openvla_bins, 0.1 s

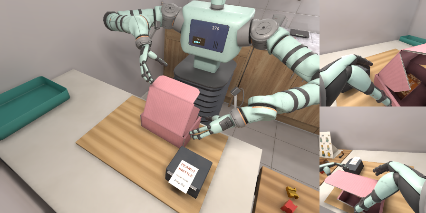R -5 -134 655, 69 68 23, -55 71 -43, 81, tips 13 -10 103, 18 89 104, 4 89 105. L 146 71 610, -52 14 84, 69 -51 51, 81, tips 13 11 103, 18 -89 104, 3 -90 106. Base. Camera 600, 2 -74 -67

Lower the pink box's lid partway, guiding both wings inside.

118 129 137 117 141 131 255 128 128 128 128 128 128 128 128 128 136 120 129 132 109 119 255 128 128 128 128 128 128 128 128 128 128 128 128
